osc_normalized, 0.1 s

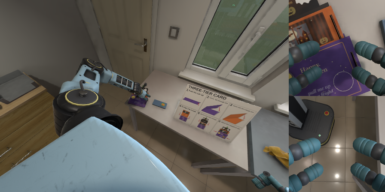R 361 -269 233, -17 60 -78, 96 28 0, 34, tips 19 -25 109, 19 25 109, -19 25 110, -19 -25 110. L 479 445 51, 46 6 -89, 13 -99 0, 37, tips 19 27 111, 19 -27 111, -19 -27 111, -19 27 111. Base. Head 46 52. Camera 105 54 744, 43 44 -79, 72 -69 0

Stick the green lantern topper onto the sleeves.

[0.000, 0.000, 0.000, 0.000, 0.000, 0.000, 0.40, 0.000, 0.000, 0.000, 0.000, 0.000, 0.000, 0.000, 0.000, 0.000, 0.000, 0.000, 0.000, 0.068, -0.122, 0.003, 0.001, -0.007, -0.012, 0.34, 0.000, 0.000, 0.000, 0.000, 0.000, 0.000, 0.000, 0.000, 0.000, 0.000, 0.000, 0.000, 0.000, 0.000, 0.000, 0.000, 0.000]
